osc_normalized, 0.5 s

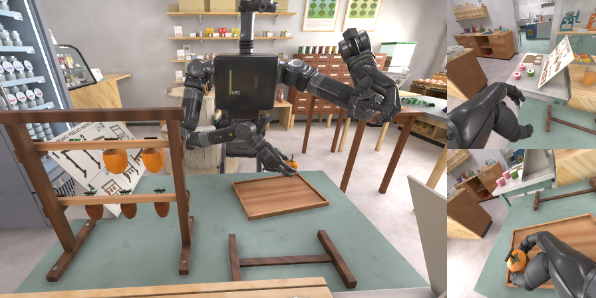R 346 183 86, -27 78 -56, 95 13 -27, 45, tips 15 16 124, 23 75 125, 6 78 125, -10 42 57, -22 41 51. L 521 305 342, 36 -35 -86, -71 -71 0, 51, tips 15 -14 125, 24 -80 125, 6 -80 126, -10 -40 66, -21 -39 59. Base. Camera 1063 -20 491, -90 -7 -43, -8 100 -1

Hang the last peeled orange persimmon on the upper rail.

[0.248, -0.617, 0.228, -0.171, 0.204, -0.247, 0.36, 0.000, 0.000, 0.000, 0.000, 0.000, 0.000, 0.000, 0.000, 0.000, 0.000, 0.011, -0.003, 0.000, 0.000, 0.000, 0.000, -0.002, 0.001, 0.000, 0.000, 0.000, -0.07, 0.000, 0.000, 0.000, 0.000, 0.000, 0.000, 0.000, 0.000, 0.000, 0.000, 0.000, 0.000, 0.000, 0.000, 0.000, 0.000, 0.000, 0.000]
